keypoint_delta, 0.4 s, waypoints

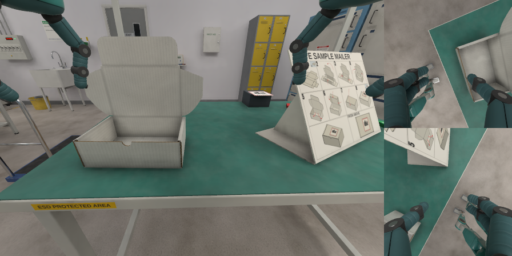R 215 25 223, 12 99 8, 53 0 -85, 75, tips 0 -47 146, 12 45 146, -12 45 147. L -216 30 217, -13 99 4, 39 1 92, 75, tips 0 47 146, 12 -45 147, -12 -45 147. Base. Head 0 26. Camera 241, 0 44 90, 100 0 0

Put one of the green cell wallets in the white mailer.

R500500500503500496498500504t500500500i500500500m500500500 L500500500502500504499500496t500500500i500500500m500500500 B501446499
